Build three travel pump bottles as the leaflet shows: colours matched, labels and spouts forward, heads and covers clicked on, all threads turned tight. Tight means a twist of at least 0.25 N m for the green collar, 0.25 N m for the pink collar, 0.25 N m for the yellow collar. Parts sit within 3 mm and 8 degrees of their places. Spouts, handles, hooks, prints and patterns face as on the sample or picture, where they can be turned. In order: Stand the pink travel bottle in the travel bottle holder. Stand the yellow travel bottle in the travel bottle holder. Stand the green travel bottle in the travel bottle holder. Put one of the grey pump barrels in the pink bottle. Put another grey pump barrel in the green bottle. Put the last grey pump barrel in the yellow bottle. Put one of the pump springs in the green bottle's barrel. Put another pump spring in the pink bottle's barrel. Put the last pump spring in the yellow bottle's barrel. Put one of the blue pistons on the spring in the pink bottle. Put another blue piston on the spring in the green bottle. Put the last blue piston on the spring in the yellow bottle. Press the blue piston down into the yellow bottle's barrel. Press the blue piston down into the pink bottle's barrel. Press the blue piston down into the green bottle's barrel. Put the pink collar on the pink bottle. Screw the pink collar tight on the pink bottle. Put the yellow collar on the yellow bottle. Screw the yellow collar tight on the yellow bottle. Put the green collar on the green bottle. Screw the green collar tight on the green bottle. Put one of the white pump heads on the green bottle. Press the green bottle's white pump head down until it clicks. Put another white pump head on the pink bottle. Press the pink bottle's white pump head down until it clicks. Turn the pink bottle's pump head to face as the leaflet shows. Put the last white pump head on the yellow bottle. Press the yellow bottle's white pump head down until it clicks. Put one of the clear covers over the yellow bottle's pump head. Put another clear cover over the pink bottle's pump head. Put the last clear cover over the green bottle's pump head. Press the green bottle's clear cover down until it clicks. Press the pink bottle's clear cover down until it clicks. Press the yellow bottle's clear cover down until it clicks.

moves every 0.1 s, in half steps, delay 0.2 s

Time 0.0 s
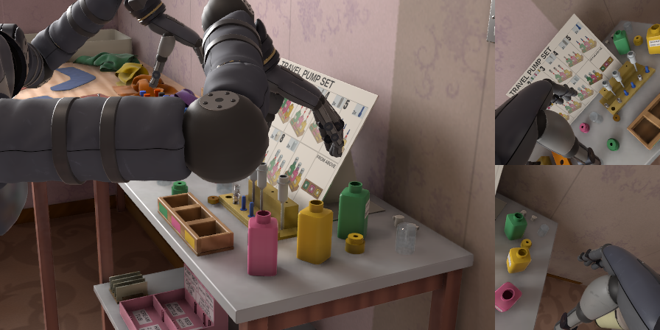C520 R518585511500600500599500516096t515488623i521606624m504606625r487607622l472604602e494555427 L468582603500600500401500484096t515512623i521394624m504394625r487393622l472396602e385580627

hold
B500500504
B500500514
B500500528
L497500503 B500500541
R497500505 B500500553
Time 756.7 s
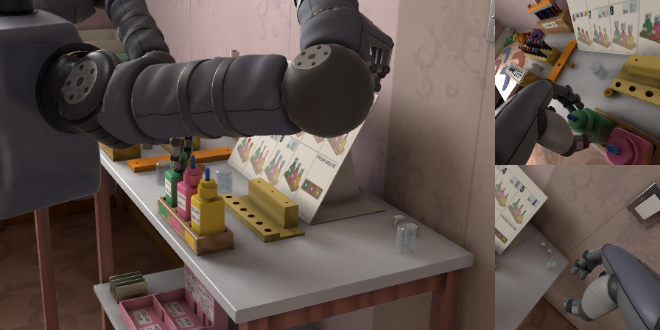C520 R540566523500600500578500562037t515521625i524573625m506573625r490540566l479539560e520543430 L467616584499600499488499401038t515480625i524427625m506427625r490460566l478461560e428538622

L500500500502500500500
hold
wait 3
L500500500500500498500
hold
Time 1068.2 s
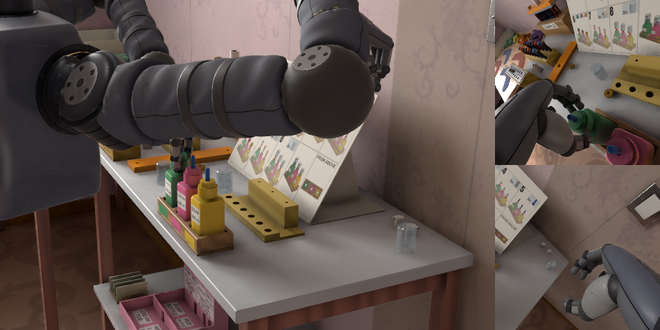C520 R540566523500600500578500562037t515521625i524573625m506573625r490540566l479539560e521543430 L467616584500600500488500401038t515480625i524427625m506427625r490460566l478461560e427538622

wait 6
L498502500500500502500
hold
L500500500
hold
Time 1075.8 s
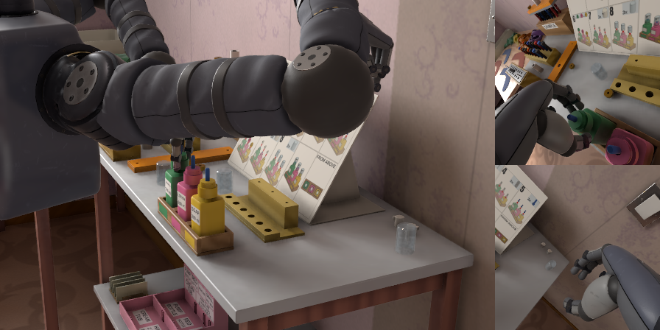C520 R540566523500600500578500562037t515521625i524573625m506573625r490540566l479539560e521543430 L467616584499600500488500401038t515480625i524427625m506427625r490460566l478461560e428538622

hold
hold
L498500500
hold
L499500502
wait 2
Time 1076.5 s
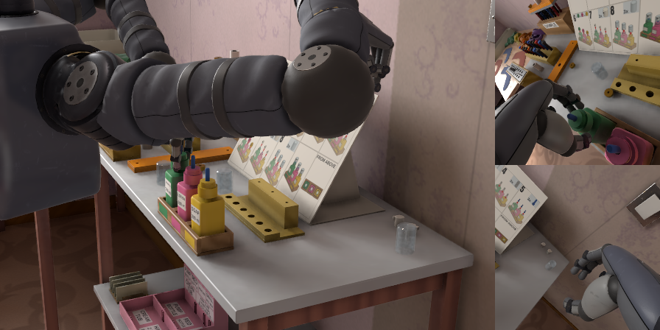C520 R540566523500600500578500562037t515521625i524573625m506573625r490540566l479539560e521543430 L467616584499600500489500401038t515480625i524427625m506427625r490460566l478461560e428538622

hold
hold
L500498500501502498500
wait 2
L502500500
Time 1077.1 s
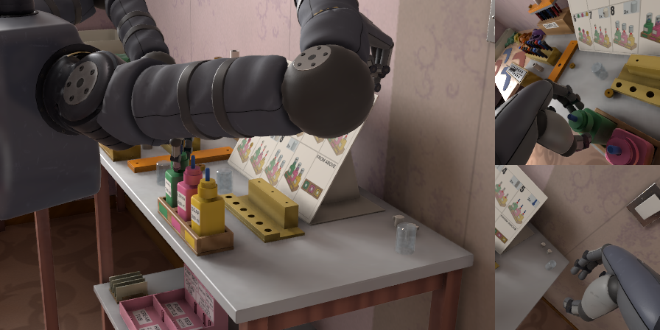C520 R540566523500600500578500562037t515521625i524573625m506573625r490540566l479539560e521543430 L467616584500600500488500401038t515480625i524427625m506427625r490460566l478461560e428538622

hold
hold
hold
hold
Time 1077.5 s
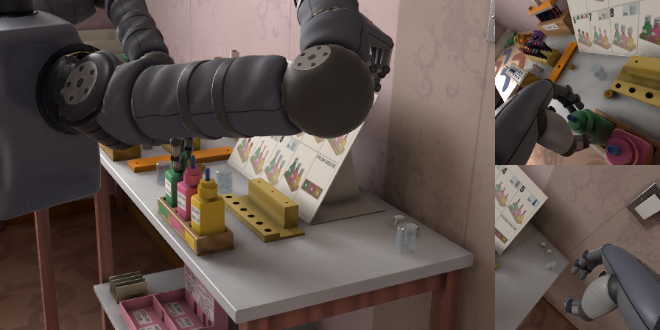C520 R540566523500600500578500562037t515521625i524573625m506573625r490540566l479539560e521543430 L467616584500600501488501401038t515480625i524427625m506427625r490460566l478461560e428538622

hold
L498500499498500500500
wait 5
L500500502500498500500
hold
hold
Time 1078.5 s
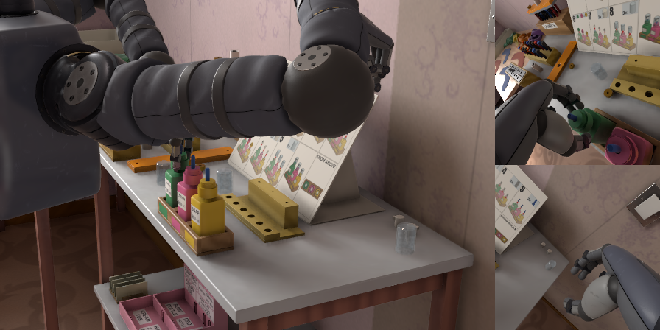C520 R540566523500600500578500562037t515521625i524573625m506573625r490540566l479539560e521543430 L467616584500600500488500401038t515480625i524427625m506427625r490460566l478461560e427538622

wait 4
L500500500500500502500
hold
hold
hold
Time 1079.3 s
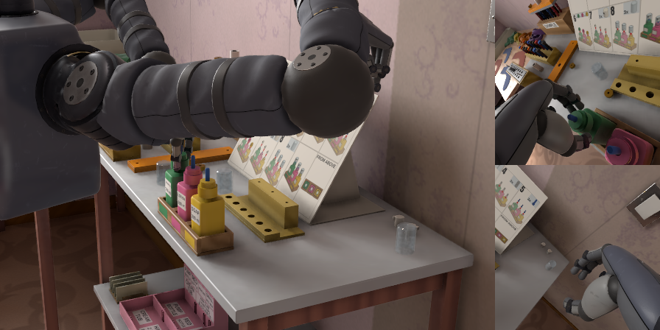C520 R540566523500600500578500562037t515521625i524573625m506573625r490540566l479539560e521543430 L467616584499600500489500401038t515480625i524427625m506427625r490460566l478461560e428538622

hold
hold
L498500499500502498500
hold
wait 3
